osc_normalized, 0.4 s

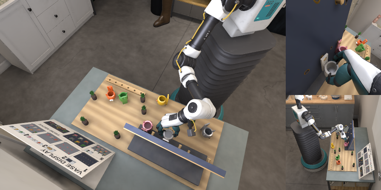R 405 -529 112, 26 -4 -97, -43 -90 -7, 47, tips 15 12 125, 24 73 125, 6 74 125, -10 43 55, -22 42 51. Base. Camera 618 -699 914, -49 11 -86, 23 97 -1

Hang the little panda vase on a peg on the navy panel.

[0.024, -0.016, -0.023, 0.000, 0.000, 0.000, 0.33, 0.000, 0.000, 0.000, 0.000, 0.000, 0.000, 0.000, 0.000, 0.000, 0.000, 0.000, 0.000, 0.000, 0.000, 0.000, 0.000, 0.000, 0.000]
